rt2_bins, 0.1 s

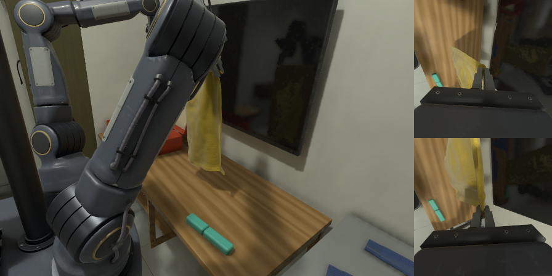R 494 -11 500, 57 4 -82, 82 -1 57, 7. L 496 200 500, 57 -6 -82, 82 -1 57, 4. Base. Camera 14 -563 581, 58 71 -39, 79 -61 6

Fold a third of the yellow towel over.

0 128 128 128 128 128 128 239 128 128 128 128 128 128 241 128 128 128
